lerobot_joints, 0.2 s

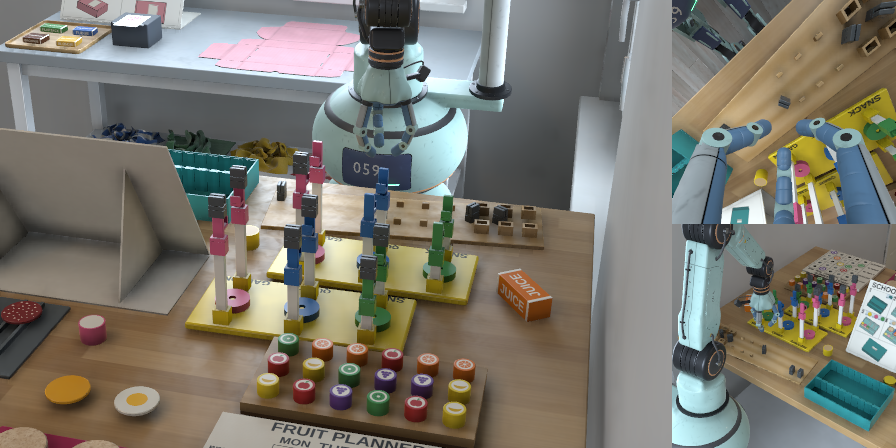R joints -10 5 128 -2 40 -11, 343 57 149, 1 0 -100, 93 38 0, 33, tips 0 -25 147, 21 12 147, -21 12 146. Torso joints 291. Base. Camera 1990 338 862, -87 -19 -46, -22 98 1
{"j1.pos": -9.6, "j2.pos": 4.8, "j3.pos": 127.6, "j4.pos": -2.3, "j5.pos": 40.5, "j6.pos": -10.7, "grip.pos": 23, "thumb_x.pos": 0.0, "thumb_y.pos": -24.9, "thumb_z.pos": 146.8, "index_x.pos": 21.1, "index_y.pos": 12.2, "index_z.pos": 146.8, "middle_x.pos": -21.1, "middle_y.pos": 12.3, "middle_z.pos": 146.3, "t1.pos": 290.5, "forward.pos": 0.0, "left.pos": 0.0, "turn_left.pos": 0.0}

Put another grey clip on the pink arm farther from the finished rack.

{"j1.pos": -9.5, "j2.pos": 10.1, "j3.pos": 130.5, "j4.pos": -1.5, "j5.pos": 32.6, "j6.pos": -17.9, "grip.pos": 23, "thumb_x.pos": 0.0, "thumb_y.pos": -25.5, "thumb_z.pos": 146.7, "index_x.pos": 21.1, "index_y.pos": 12.0, "index_z.pos": 146.8, "middle_x.pos": -21.8, "middle_y.pos": 12.8, "middle_z.pos": 146.4, "t1.pos": 290.5, "forward.pos": -0.1, "left.pos": 0.1, "turn_left.pos": 0.0}
